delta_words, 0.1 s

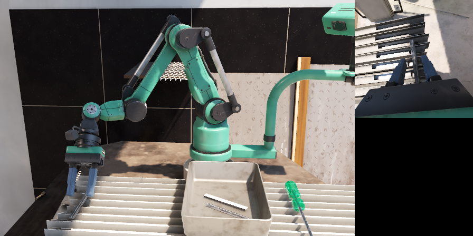R -208 381 704, -5 78 -63, -100 0 8, 31. Camera 1378, 0 30 95, 100 1 0

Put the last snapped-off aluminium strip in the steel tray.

R left 1 down 10 near 4 tipaway 0
